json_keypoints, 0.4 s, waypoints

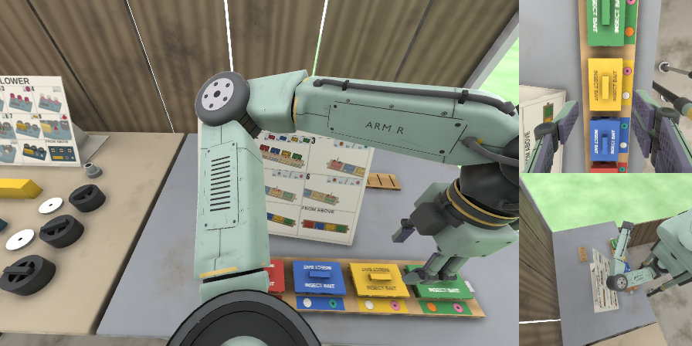R 334 -299 165, 0 -1 -100, -98 20 0, 60. Base. Camera 235 -14 523, 69 -12 -72, -17 -98 0
{"arm": {"points": [334.0, -298.5, 285.5, 373.3, -307.5, 165.5, 294.7, -291.3, 165.4]}, "base": [0.0, 0.0, 0.000]}

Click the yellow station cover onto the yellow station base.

{"arm": {"points": [334.0, -299.0, 299.5, 373.3, -307.5, 179.5, 294.7, -291.3, 179.5]}, "base": [0.0, -0.1, 0.000]}
